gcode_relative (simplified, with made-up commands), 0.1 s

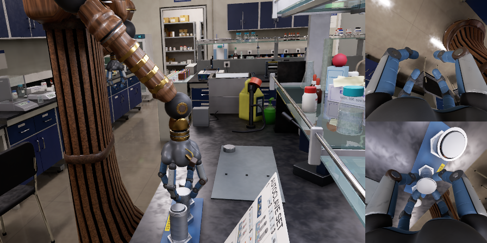R 334 -660 123, 0 0 -100, -88 48 0, 53, tips 0 -36 179, 37 -1 179, 1 36 179, -35 0 179. L -56 635 284, 0 0 -100, 90 -43 0, 60, tips 0 40 179, 39 0 178, 0 -39 178, -39 0 178. Base. Camera 307 -1537 606, 4 96 -27, 100 -6 -4

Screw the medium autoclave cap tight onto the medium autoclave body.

T1 G91 G1 X-0.2 Y-0.5 Z-0.2 A0.0 B0.0 C-10.5 S49.9
T1 M100 (thumb) 0.0 2.6 -0.9
T1 M100 (index) -3.4 0.5 -0.8
T1 M100 (middle) 0.2 -2.4 -0.7
T1 M100 (ring) -2.1 0.0 -1.9
T2 G91 G1 X0.0 Y0.0 Z0.0 A0.0 B0.0 C0.0 S59.4
